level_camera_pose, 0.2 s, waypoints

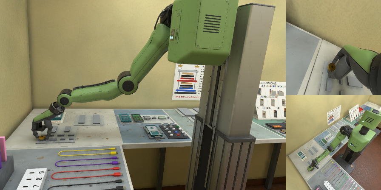R -438 453 931, -3 100 0, -100 -3 6, 18, tips 15 24 124, 15 70 125, 6 43 74, -10 40 66. Base. Camera 478, 2 23 97, 100 -7 0
R390613483497600500400497506018t500500500i500500500m500500500r500500500 B500500500

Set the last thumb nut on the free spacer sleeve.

R390613483497600500400497506017t500502500i500498500r500500499
